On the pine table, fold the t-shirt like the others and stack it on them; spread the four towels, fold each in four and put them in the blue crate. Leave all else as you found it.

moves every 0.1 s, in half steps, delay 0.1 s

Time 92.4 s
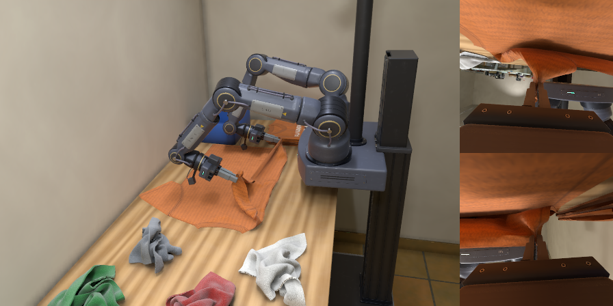C525 R546690679594523474526500596003e526607696 L496684576589538475527500596004e493605572

R494514501499500494500 L491546503500500500500
R496512500499500497500 L493538503
R497510501499500497500 L497530501
R499506502499500497500 L500522500
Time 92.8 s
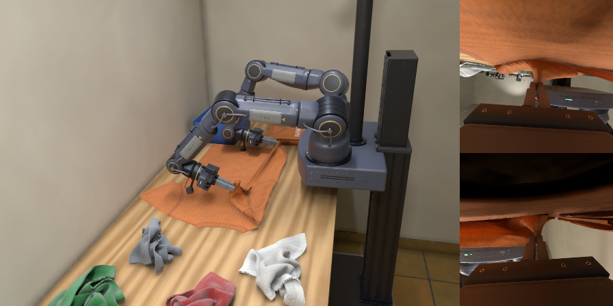C525 R544693680595518474526500596003e524613695 L494693576589537475527500596004e492614573

R500502500 L501512498
hold
hold
hold
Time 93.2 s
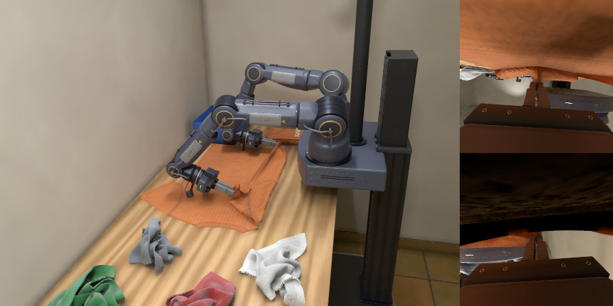C525 R544694680595517474526500596003e524614695 L494695576589538475527500596004e492615573

L502498501
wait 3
R500500500500500500510 L501498498500500500510
R499500502500500500513 L500498500500500500513
R494500501 L494498501
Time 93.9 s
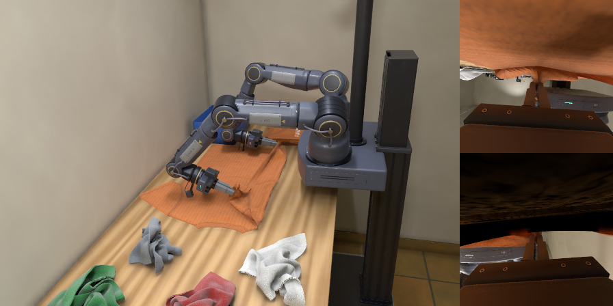C525 R544694680595517474526500596008e524614695 L493695576589538475527500596004e492615573

R489498502500500500522 L492498502500500500526
R483498504 L486496503
R477496506501500503510 L480492506501500503511
R468480506504500512500 L467480510502500508500
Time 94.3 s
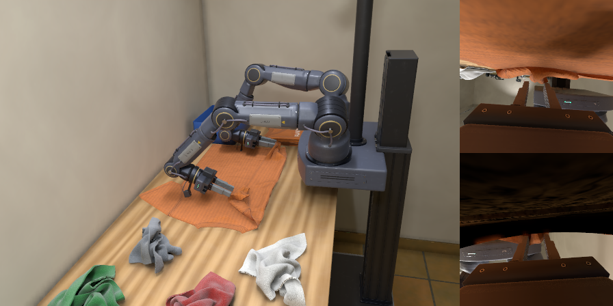C525 R540694681595518474526500596040e524615694 L490695577589538475527500596040e492617574

R462462504505500522504 L462468511505500515504
R458452502506500528500 L466460509506500520500
R458452502508500529500 L471456508506500523500
R460454500508500531500 L477456506507500526500
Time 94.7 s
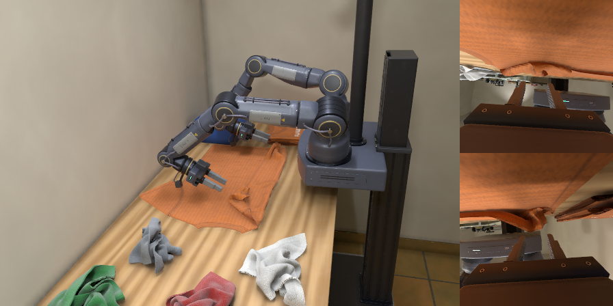C525 R531685682590535475526500596044e526602694 L483687579583550477527500596044e492609574

R461456501508500531500 L482460505507500526500
R461458501508500531500 L486460503507500526500
R461458501510500533500 L485460505507500526500
R464458501510500533500 L483460504507500526500
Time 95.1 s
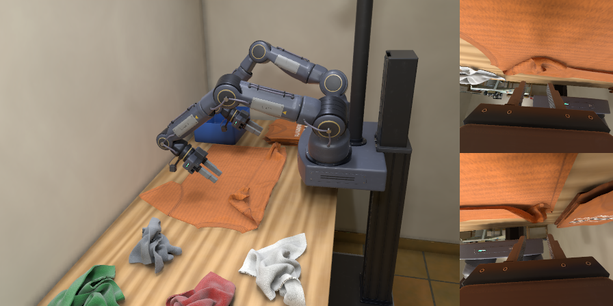C525 R523677682580556478526500596044e531587692 L479679581573566480527500596044e496593571

R465460499508500531500 L486464503505500525500
R464460501508500531500 L486462503507500526500
R466464502508500531500 L489464502507500526500
R467464500508500531500 L489464502507500526500
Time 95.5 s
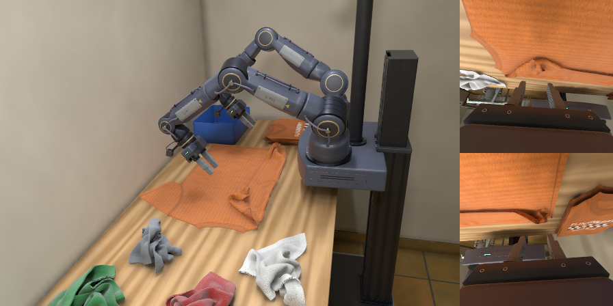C525 R514668682563576483526500596044e537574691 L475671581557580484527500596044e501580568

R468466498508500531500 L491464503507500526500
R472468499508500531500 L492466502507500526500
R472470499508500531500 L493468503507500526500
R477472499508500529500 L494472501506500523500
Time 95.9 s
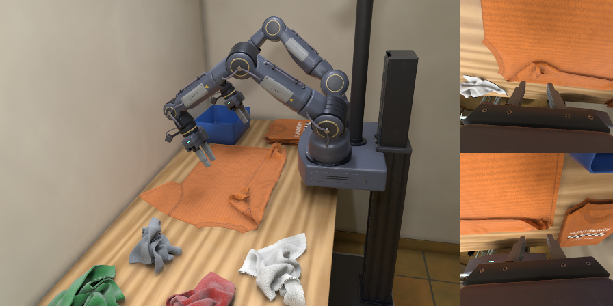C525 R508662682544589488526500596044e545564689 L473665582542590488527500596044e509569565

R482478498506500523500 L497476501505500518500
R487484499504500519500 L497482501503500514500
R491490499503500514500 L499486502502500511500
R496494500
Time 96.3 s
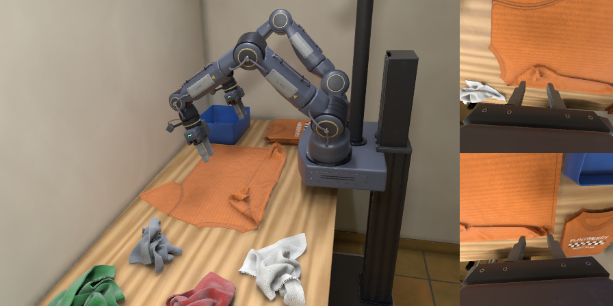C525 R505659682534594491526500596044e550559689 L473662582534594490527500596044e513563563

hold
hold
hold
R510502499502508501500 L507502497502506501500
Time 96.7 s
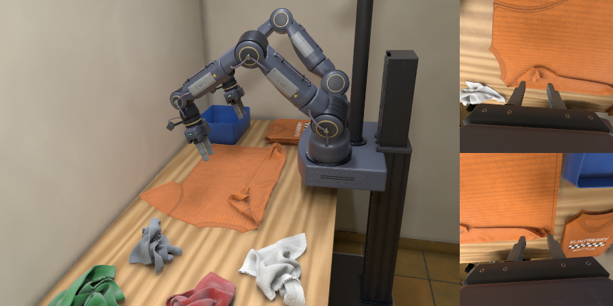C525 R505659682533594491526500596044e551559688 L472661582533594491527500596044e514563562

R517506499503516502500 L512508496503514502500
R522512500505522503500 L520512494505524503500
R526516500507528504500 L523516494507528504500
R531520501507534504500 L526520493507532504500
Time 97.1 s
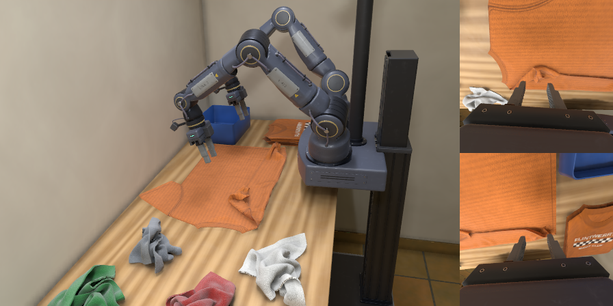C525 R509661682530595489540498592044e553557688 L476664581530595489540498592044e515561561

R535520501508536505500 L527522491507536504500
R535520501508538505500 L530522491508540505500
R535520501508538505500 L531522492508540505500
R532522502508538505500 L529522492508538505500
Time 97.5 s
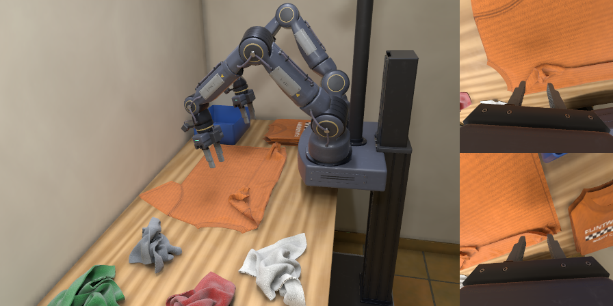C525 R516666682524596488563494577044e558554688 L481669580523597488564495577044e518559558

R532522502508538505500 L529522492509538504500
R535522501508538505500 L529522492509538504500
R535520501507538504497 L530522493508538505497
R535520501508538505500 L531522492508538505500
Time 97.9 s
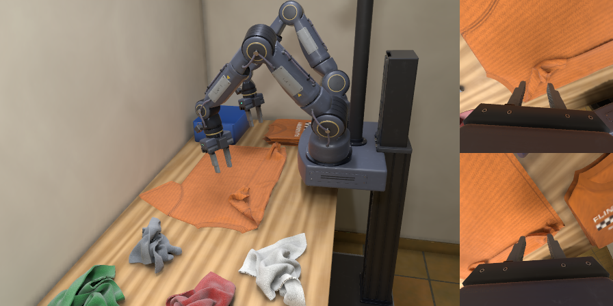C525 R522671682517598488582493557044e561552687 L487674578517598488582493556044e520558555

R534520503509538504500 L529522492507538504500
R534520503509538504500 L528522494507538504500
R534522503508538505500 L529522495508538505500
R534520503508538505500 L530520493508536505500
